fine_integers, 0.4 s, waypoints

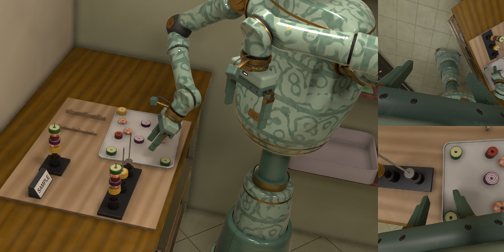R 295 -303 112, 44 -24 -87, -48 -88 0, 48. L 409 211 560, 0 0 -100, 0 -100 0, 110. Base. Camera 1271 1033 1254, -54 -64 -54, -80 58 12
29525,-30274,11204,28267,-7296,7571,4812,40944,21075,56019,31410,3,-18,11000,0,0,0

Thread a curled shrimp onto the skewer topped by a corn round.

17285,-40511,6807,28989,-5457,7714,4812,40946,21058,56016,31418,2,-8,11000,8,-10,-4
